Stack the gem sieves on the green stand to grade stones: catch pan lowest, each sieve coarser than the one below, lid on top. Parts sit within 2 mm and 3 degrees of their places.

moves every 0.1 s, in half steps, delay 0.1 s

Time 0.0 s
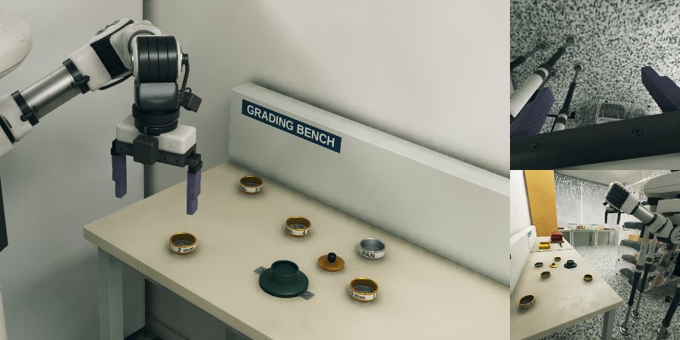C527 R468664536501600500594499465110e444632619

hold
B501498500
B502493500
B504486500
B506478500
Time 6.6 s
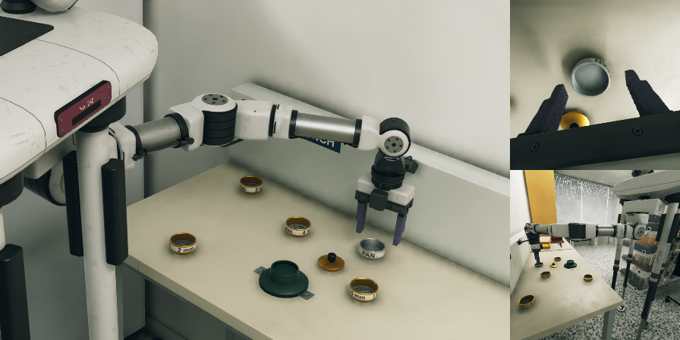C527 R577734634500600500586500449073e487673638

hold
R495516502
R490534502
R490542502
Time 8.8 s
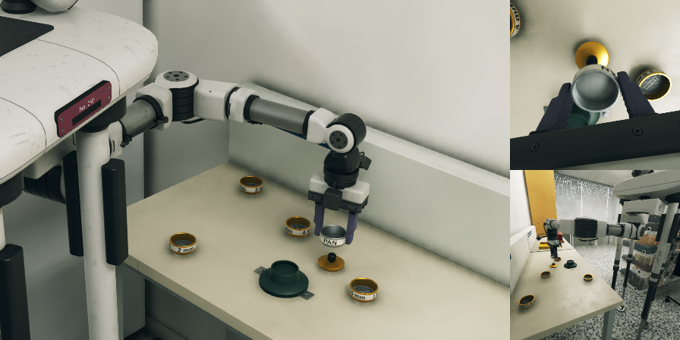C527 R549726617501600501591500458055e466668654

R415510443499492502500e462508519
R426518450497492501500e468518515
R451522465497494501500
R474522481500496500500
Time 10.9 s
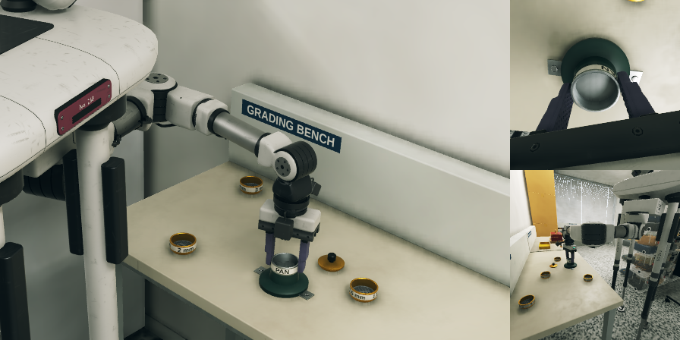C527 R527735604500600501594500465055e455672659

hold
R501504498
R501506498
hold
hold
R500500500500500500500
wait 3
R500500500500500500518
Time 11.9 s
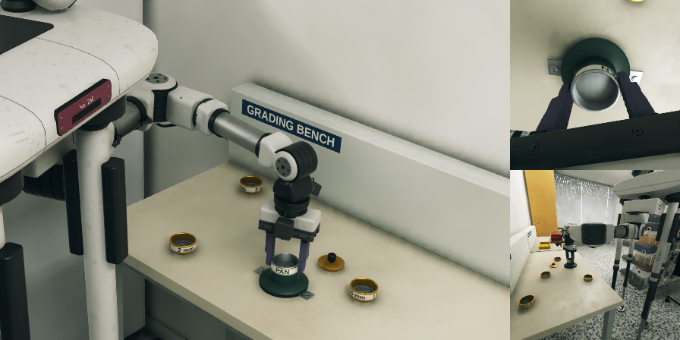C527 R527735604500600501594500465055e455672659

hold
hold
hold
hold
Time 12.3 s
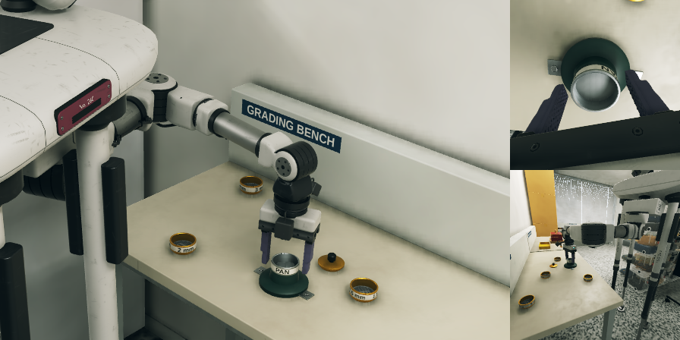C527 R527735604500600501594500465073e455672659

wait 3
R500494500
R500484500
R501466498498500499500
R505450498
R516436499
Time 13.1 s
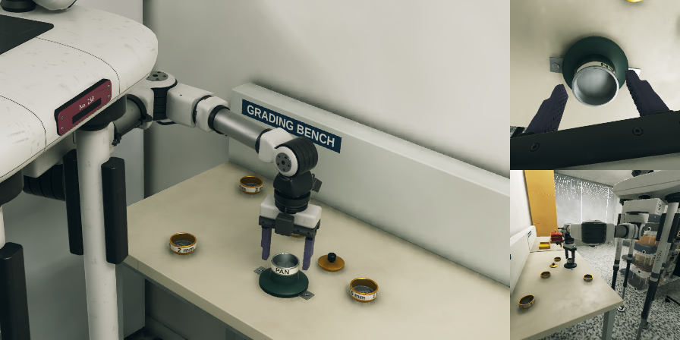C527 R527732604500600500594500465073e455670659

R531432495
R556450490
R579478483
R589508481
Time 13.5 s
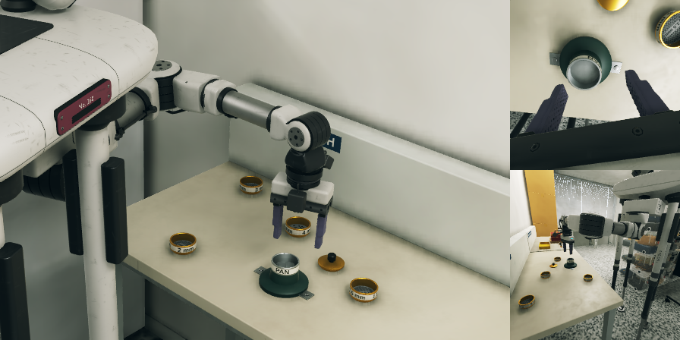C527 R533719603500600500594500465073e460664656

R589528481502500501500
R588540483
R586544484
R574546485
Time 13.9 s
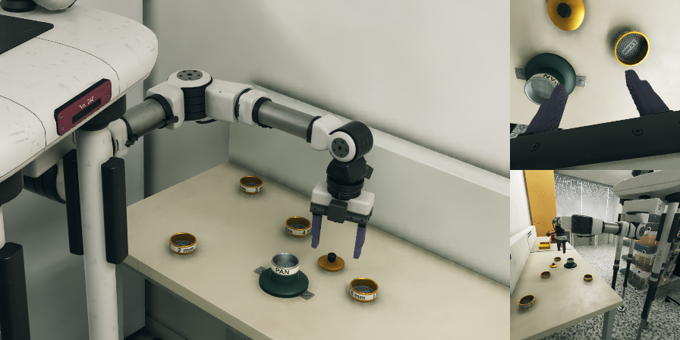C527 R552723599499600500594501465073e476666647

R559546489
R537540493
R517532497
R504516500
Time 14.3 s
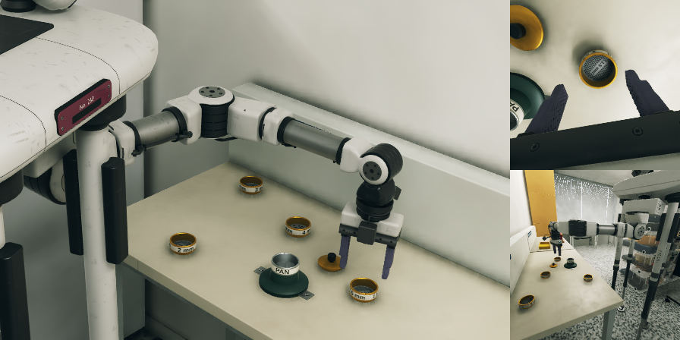C527 R565732596499600500594501465073e486670639

hold
R500500500
hold
R500504500
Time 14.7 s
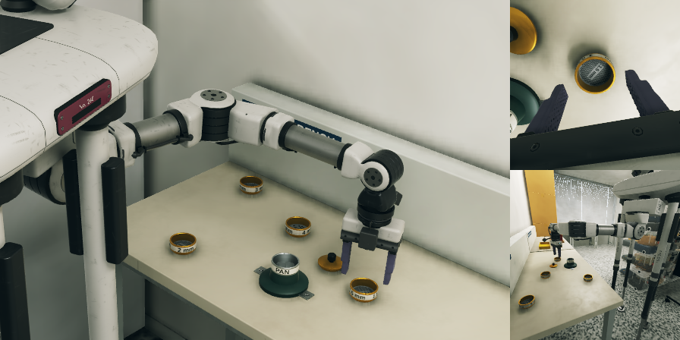C527 R566734596500600500594500465073e486671638

R500518500
R498532499
R498538499
R497534501500500500473
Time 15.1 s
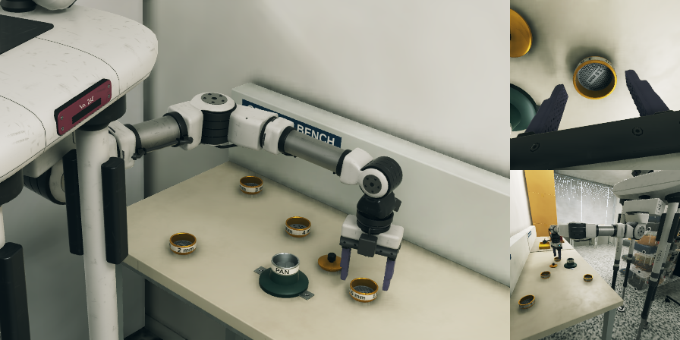C527 R566738596500600500594500465073e486673638

R500520500
R500510500
hold
hold
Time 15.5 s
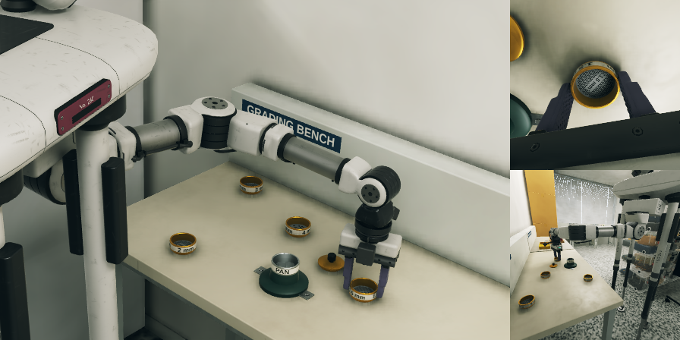C527 R566742596500600500594500465055e486676638

hold
hold
R497480501
R489458504
R468438507
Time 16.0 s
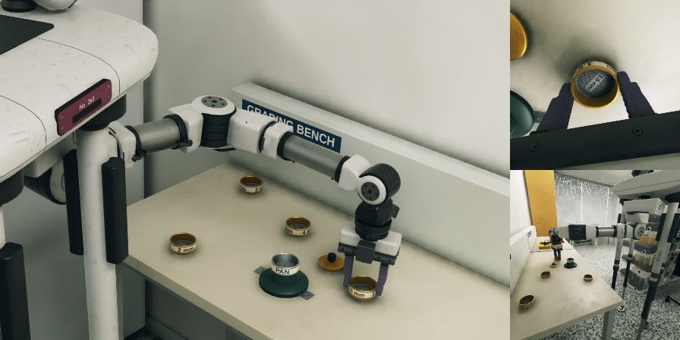C527 R565740596500600500594500465055e486675638

R446430511e459472538
R423436516
R409450518
R400468518
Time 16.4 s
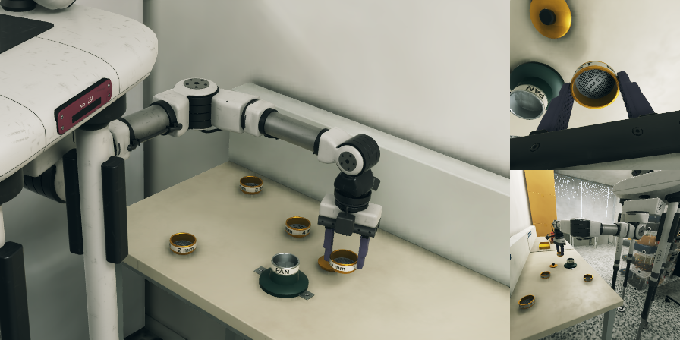C527 R552726599500600500594500465055e477669646

R400482518
R407498517
R421510515
R446520509
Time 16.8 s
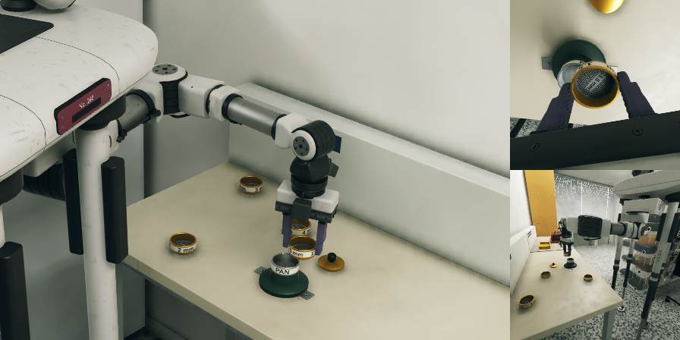C527 R532724603500600501594500465055e461666656

R471522504
R490516502
hold
R500500500
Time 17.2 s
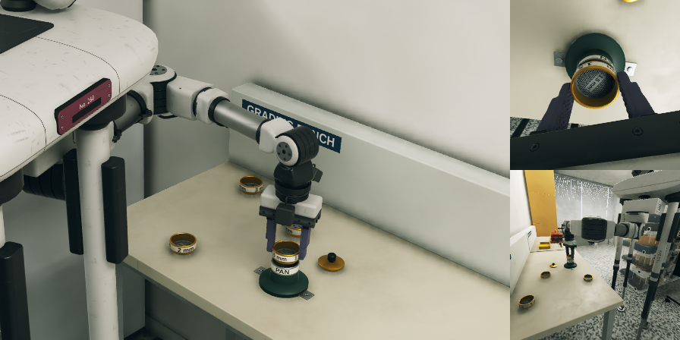C527 R526727604500600500594501465055e455668659

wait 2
R500504500
R500506500
R500510500498500499500
R500510500
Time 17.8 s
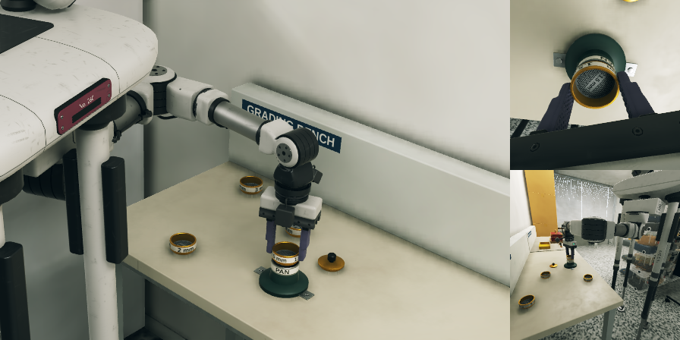C527 R526728604500600500594500465055e455668659

R500510500
R500510500
hold
hold
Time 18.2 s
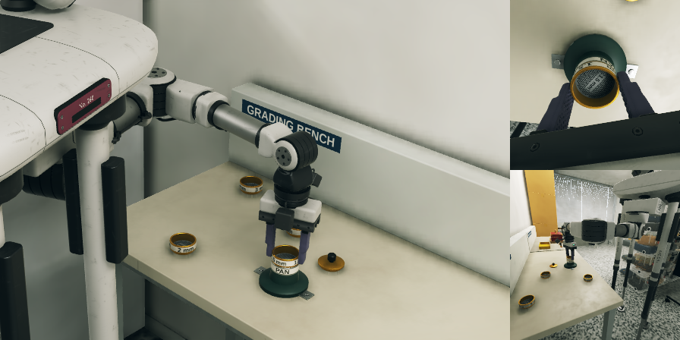C527 R526730604500600500594500465055e455669659

R500500500
hold
hold
hold
R500500500500500500518
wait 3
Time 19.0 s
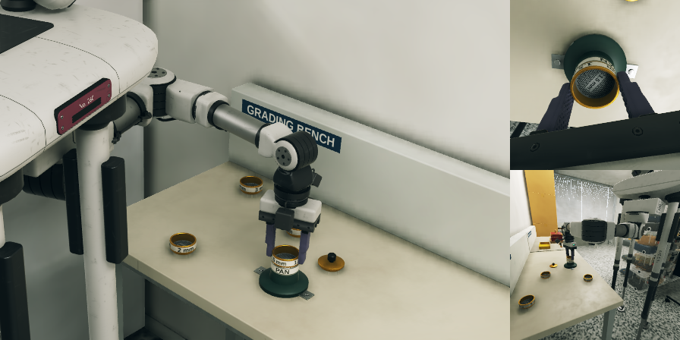C527 R526730604500600500594500465059e455669659

hold
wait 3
R500492500
R498482499
R496464503
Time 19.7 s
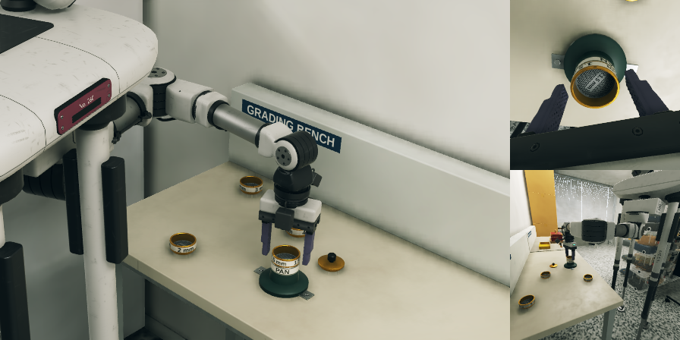C527 R526729604500600500594500465073e455669659

R490452506
R470446516
R444452528
R424472541
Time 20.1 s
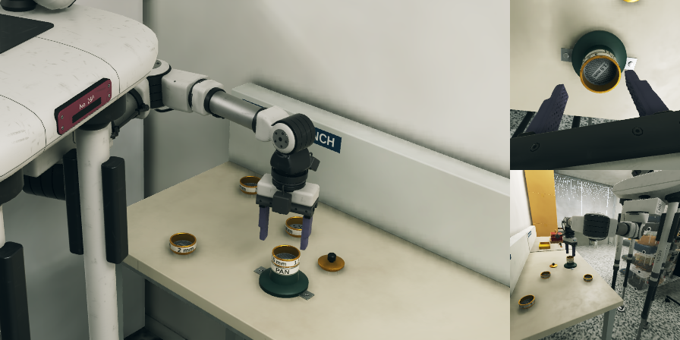C527 R523720605500600500594500465073e451664660

R415496545
R413514546
R413522546
R413526546e386526506
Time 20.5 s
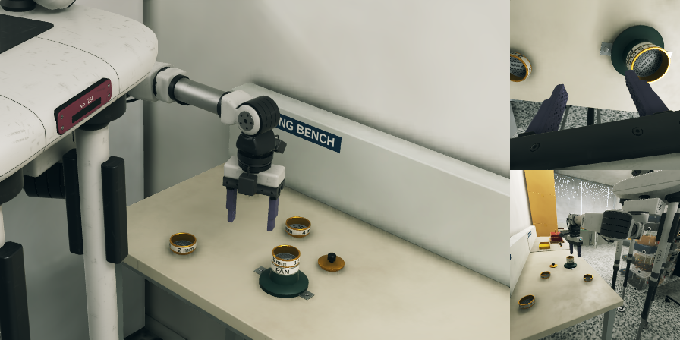C527 R506718614500600500594500465073e430663665

R414528545
R414530545
R416532544
R428534538500500500500
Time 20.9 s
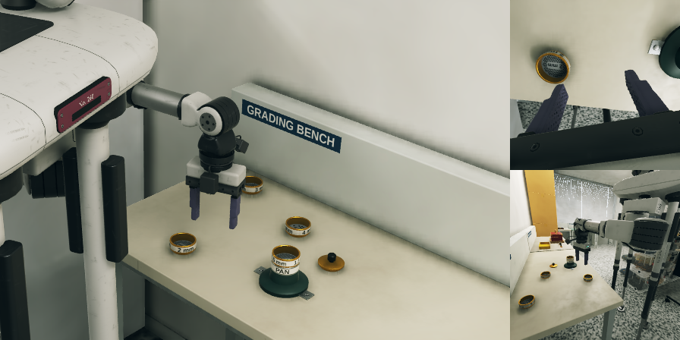C527 R487724624500600500594500465073e406668664

R443536530
R463534520
R482526509
R495514502
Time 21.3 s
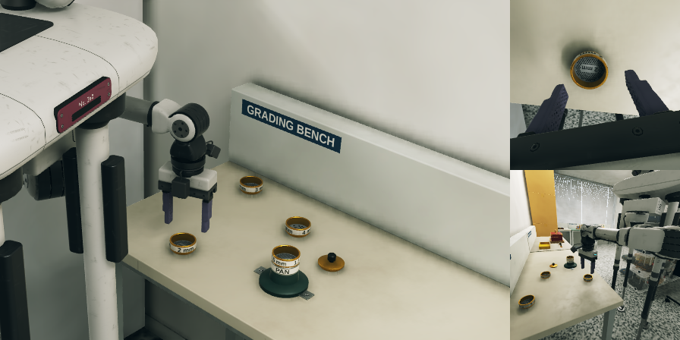C527 R475732631500600500594500465073e389672659

hold
R500500500
hold
R500504500
R497520501
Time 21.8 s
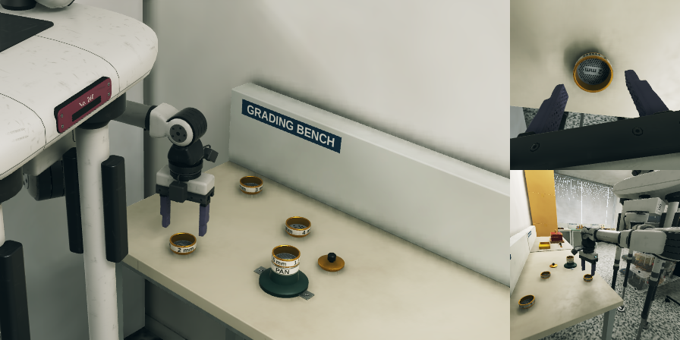C527 R474733631500600500594500465073e388673659

R496536503
R496542503e495526497
R497538501500500500473e495528497
R498524499e496518498
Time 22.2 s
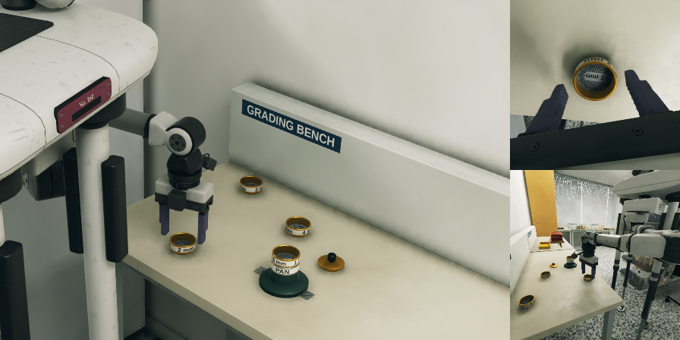C527 R473740632500600500594500465073e387676659

R500510500e500504500
hold
hold
hold
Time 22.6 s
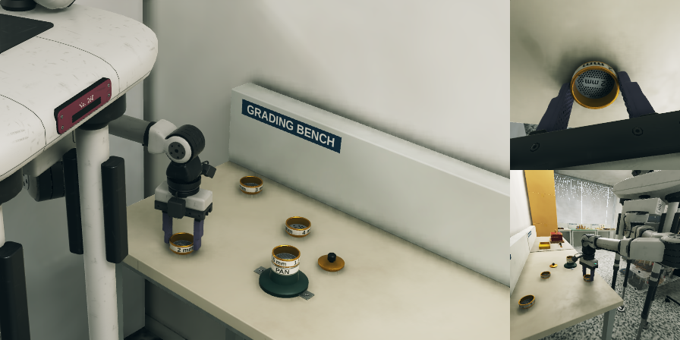C527 R473743632500600500594500465055e387678658

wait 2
R506486496
R518468491
R538454481
R557448470
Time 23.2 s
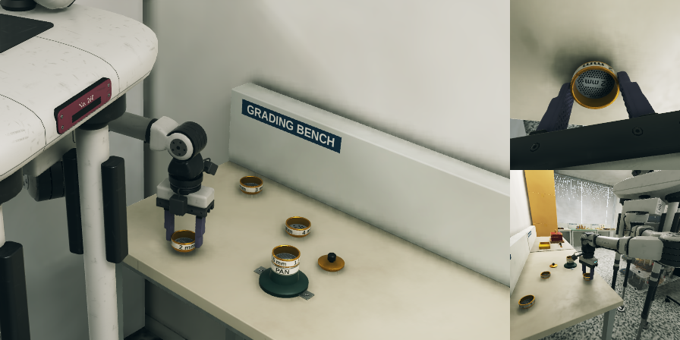C527 R475740631500600500594500465055e389677659

R571448464
R577452460
R580458459
R582462456
